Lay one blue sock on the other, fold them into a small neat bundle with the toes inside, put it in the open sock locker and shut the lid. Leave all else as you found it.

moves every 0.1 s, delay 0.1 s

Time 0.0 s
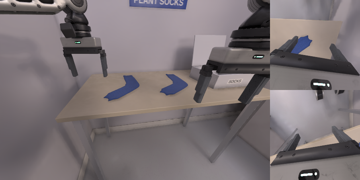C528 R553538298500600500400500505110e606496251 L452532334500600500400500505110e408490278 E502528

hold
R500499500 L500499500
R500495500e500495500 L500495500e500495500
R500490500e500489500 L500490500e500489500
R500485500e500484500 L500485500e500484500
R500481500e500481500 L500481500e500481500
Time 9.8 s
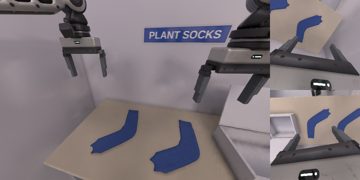C528 R553538298500600499400500505110e607496248 L452532334500600500400500505110e410491281 E502528

B500500576
B500500572
B500500568
R501500500 B500500564
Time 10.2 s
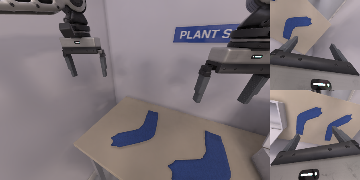C528 R553538298500600500400500505110e606496251 L452532334500600500400500505110e408491278 E502528

B500500560
B500500554
L501500500 B500500549
B500500543
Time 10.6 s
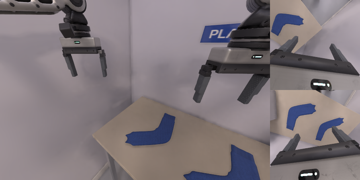C528 R553538298500600500400500505110e607496249 L452532334500600500400500505110e409491280 E502528

B500500537
B500500530
B500500524
R501500499 L501500500 B500500518
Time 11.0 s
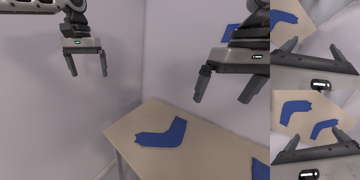C528 R553538298500600500400500505110e606496250 L452532334500600500400500505110e409490279 E502528

B500500511
hold
hold
hold
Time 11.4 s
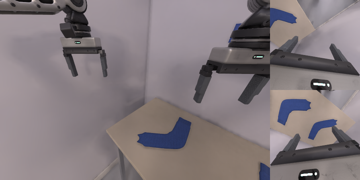C528 R553538298500600500400500505110e606496251 L452532334500600500400500505110e408490278 E502528

hold
L500500500
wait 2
E491504
E468515
E437529
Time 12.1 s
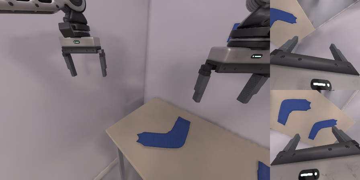C528 R552537299500600500400500504110e606496253 L450532333500600500400500503110e407490277 E501529

E411541
E404544
E419537
E450523
